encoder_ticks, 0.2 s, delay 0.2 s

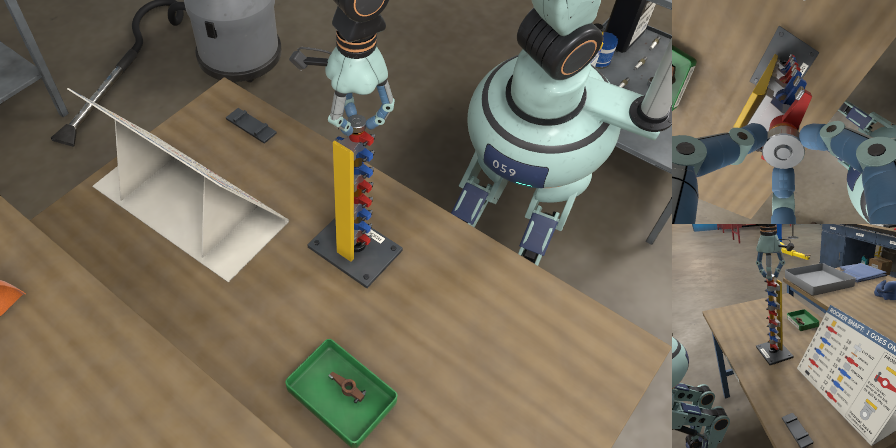R joints 29 4 93 6 74 157, 386 -198 372, 1 1 -100, -99 12 0, 29, tips 0 -23 146, 19 11 146, -20 11 147. Torso joints 205. Base. Camera 1076 217 1171, -49 -33 -80, -53 85 -2
2376,2096,3105,2112,2887,3832,29,0,-23,146,19,11,146,-20,11,147,205,0,0,2048

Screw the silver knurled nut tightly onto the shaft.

2375,2098,3101,2111,2893,3268,42,0,-29,146,26,15,146,-25,14,147,205,0,0,2048
